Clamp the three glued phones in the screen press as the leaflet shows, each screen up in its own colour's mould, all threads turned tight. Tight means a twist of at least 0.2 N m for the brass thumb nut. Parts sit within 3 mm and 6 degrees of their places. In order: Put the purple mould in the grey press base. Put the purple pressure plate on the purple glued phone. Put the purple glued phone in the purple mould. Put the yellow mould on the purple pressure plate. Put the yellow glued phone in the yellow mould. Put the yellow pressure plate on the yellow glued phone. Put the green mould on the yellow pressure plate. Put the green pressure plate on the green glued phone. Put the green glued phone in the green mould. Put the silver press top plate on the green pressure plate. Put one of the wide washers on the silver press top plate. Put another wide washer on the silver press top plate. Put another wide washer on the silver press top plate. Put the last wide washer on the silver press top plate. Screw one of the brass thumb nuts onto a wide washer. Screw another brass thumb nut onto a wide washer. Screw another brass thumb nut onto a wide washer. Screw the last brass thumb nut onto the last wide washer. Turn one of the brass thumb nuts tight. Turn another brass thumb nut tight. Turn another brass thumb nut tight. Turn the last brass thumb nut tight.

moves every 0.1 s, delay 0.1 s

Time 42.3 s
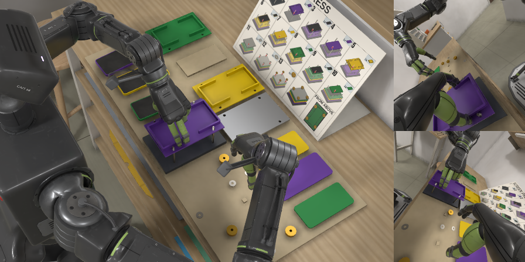C555 R527768413501600500472500596082t515499625i524595626m506596625r490540566l478539559e513736322 L482778448510599505449501586079t515499625i523405626m506405626r490457556l478458551e420752522

hold
L499503501
L499500501
L499498501
L498496500
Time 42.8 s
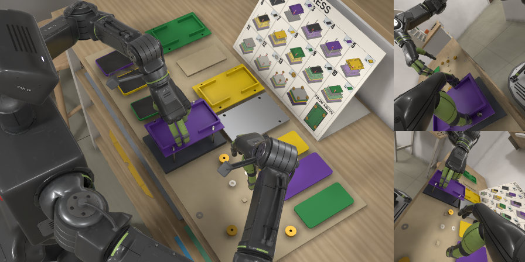C555 R527768413500600500472500596082t515499625i524595626m506596625r490540566l478539559e513736322 L482778448510599505449501586079t515499625i524405626m506405626r490457556l478458551e420752522

L498496500500500500500
hold
hold
hold
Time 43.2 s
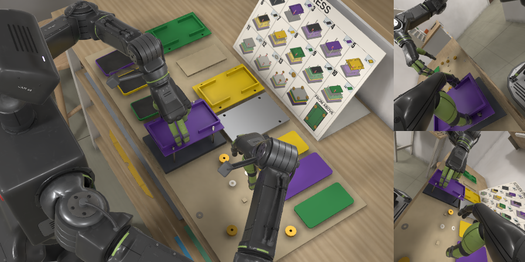C555 R527768413500600500472500596082t515499625i524595626m506596625r490540566l478539559e513736322 L482777448509599505449500586079t515499625i524405626m506405626r490457556l478458551e420752522

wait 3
L499498500500499499500
L499498500499499499500
L499499500
L499500501
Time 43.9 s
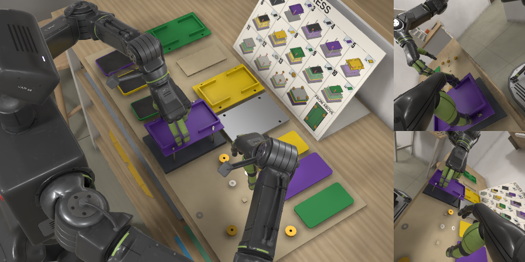C555 R527768413500600500472500596082t515499625i524595626m506596625r490540566l478539559e513736322 L482777448510599504448501586079t515499625i524405626m506405626r490457556l478458551e420752522

hold
L499499501
L499499501
L498500501
L498500500
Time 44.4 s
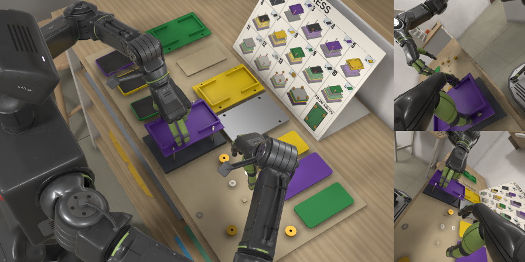C555 R527768413500600500472500596082t515499625i524595626m506596625r490540566l478539559e513736322 L482778449510599504448501586079t515499625i524405626m506405626r490457556l478458551e420752522

hold
L498499500
L499500499
L499501500
